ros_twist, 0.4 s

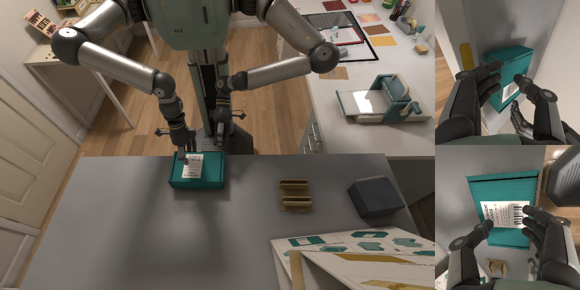R 531 -30 941, 19 3 -98, -98 1 -19, 51, tips 0 -35 145, 23 34 147, 0 34 147, -23 34 147. L 461 98 918, 74 -11 -67, 67 1 74, 22, tips 0 20 145, 23 -19 147, 0 -19 146, -23 -19 146. Base. Camera 981 195 1666, -56 -12 -82, -5 99 -11

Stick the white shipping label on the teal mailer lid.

right_twist: {linear: {x: 0.005, y: -0.035, z: 0.025}, angular: {x: 0.09, y: 0.02, z: 0.02}}
right_gripper: {position: 0.050}
right_thumb: {thumb_x: 0.000, thumb_y: 0.000, thumb_z: 0.000}
right_index: {index_x: 0.000, index_y: 0.000, index_z: 0.000}
right_middle: {middle_x: 0.000, middle_y: 0.000, middle_z: 0.000}
right_ring: {ring_x: 0.000, ring_y: 0.000, ring_z: 0.000}
left_twist: {linear: {x: 0.006, y: 0.022, z: 0.030}, angular: {x: -0.03, y: 0.06, z: -0.04}}
left_gripper: {position: 0.022}
left_thumb: {thumb_x: 0.000, thumb_y: 0.000, thumb_z: 0.000}
left_index: {index_x: 0.000, index_y: 0.000, index_z: 0.000}
left_middle: {middle_x: 0.000, middle_y: 0.000, middle_z: 0.000}
left_ring: {ring_x: 0.000, ring_y: 0.000, ring_z: 0.000}
cmd_vel: {linear: {x: 0.000, y: 0.000}, angular: {z: 0.000}}
